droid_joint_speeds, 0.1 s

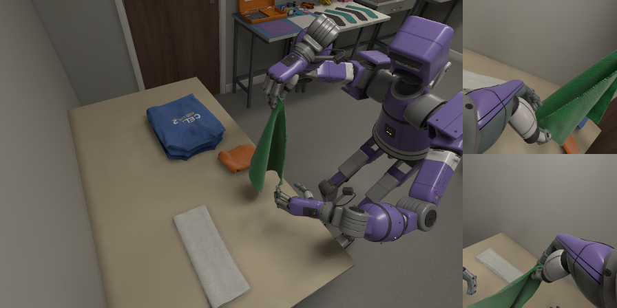R joints 131 14 -45 73 44 -99 34, 647 -66 1248, 25 2 -97, 96 9 25, 0, tips 19 37 126, 19 53 126, 4 48 125, -12 47 122. L joints 78 25 -23 76 92 -62 25, 634 57 982, -21 -91 -35, -97 22 0, 50, tips 15 -14 124, 21 -80 126, 4 -79 126, -12 -80 122. Torso joints 361. Base. Camera 1061 418 1697, -34 -60 -73, -88 48 2

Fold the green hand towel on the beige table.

[0.00, 0.00, 0.00, 0.00, 0.00, 0.00, 0.00, 1.00, 0.000, 0.000, 0.000, 0.000, 0.000, 0.000, 0.000, 0.000, 0.000, 0.000, 0.000, 0.000, -0.06, -0.07, -0.06, 0.08, -0.10, 0.10, 0.07, 0.48, 0.000, 0.000, 0.000, 0.000, 0.000, 0.000, 0.000, 0.013, 0.000, 0.000, 0.000, 0.000, 0.000, 0.000, 0.000, 0.00]
